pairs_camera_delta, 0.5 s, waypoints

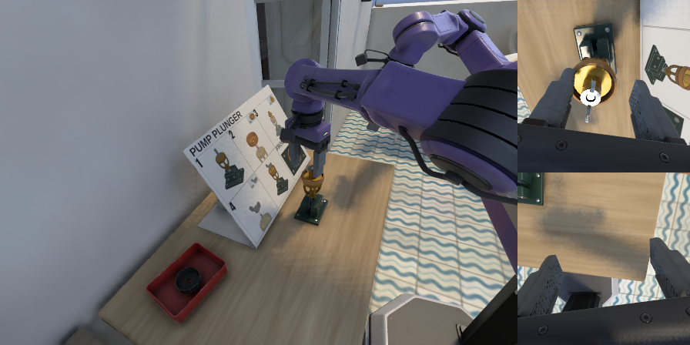R 311 -153 713, -19 75 64, 19 -61 77, 94. L 119 -16 643, 10 79 60, -70 -38 61, 60. Base. Camera 547, -10 -79 -60

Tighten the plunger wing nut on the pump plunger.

R: position x=+0 y=+0 z=+0 | L: position x=+16 y=-2 z=-1 rotation rx=+0.0 ry=+0.1 rz=+0.0
